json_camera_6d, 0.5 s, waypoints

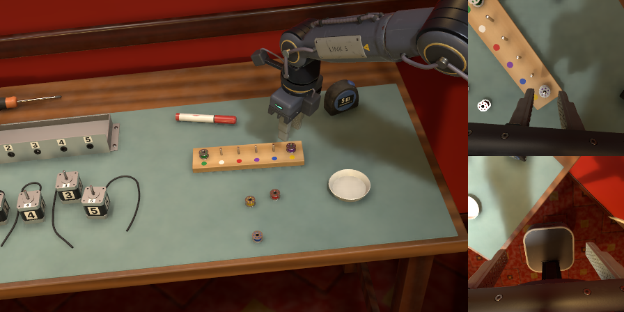R 419 -259 1158, 8 71 70, 65 -57 50, 110. L 112 -55 1281, -5 64 77, 63 -58 52, 32. Camera 940, -7 -71 -70
{"right": {"position": [0.419, -0.259, 1.158], "rotation": [-0.754, -0.420, 0.504, 0.652, -0.568, 0.502], "gripper": 0.110}, "left": {"position": [0.112, -0.055, 1.281], "rotation": [-0.776, -0.510, 0.371, 0.628, -0.578, 0.521], "gripper": 0.032}}

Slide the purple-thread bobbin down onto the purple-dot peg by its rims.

{"right": {"position": [0.419, -0.259, 1.158], "rotation": [-0.754, -0.421, 0.504, 0.652, -0.568, 0.502], "gripper": 0.110}, "left": {"position": [0.115, -0.023, 1.311], "rotation": [-0.782, -0.504, 0.366, 0.621, -0.587, 0.518], "gripper": 0.032}}
